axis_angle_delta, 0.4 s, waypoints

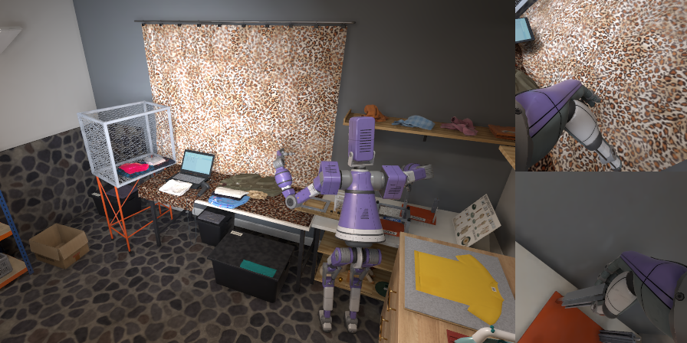R 549 -558 166, -15 -32 -93, 89 -45 1, 24, tips 15 28 124, 24 67 125, 7 67 125, -10 44 55. L 559 411 457, 67 -74 -2, -74 -67 0, 96, tips 15 12 123, 21 -106 124, 4 -106 125, -13 -107 122. Base. Camera -1641 557 1340, 90 4 -43, 4 -100 1

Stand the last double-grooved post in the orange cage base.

right position: -0.1 0.0 -4.4; rotation: 0.06 -0.76 0.64 0.1; gripper: 0.9; thumb: 0.2 1.9 -0.6; index: -0.1 -0.9 -0.3; middle: -0.1 -1.1 -0.4
left position: 0.0 0.0 0.1; rotation: -0.20 -0.94 0.29 0.1; middle: 0.0 0.0 0.0
base: 0.0 0.0 0.0
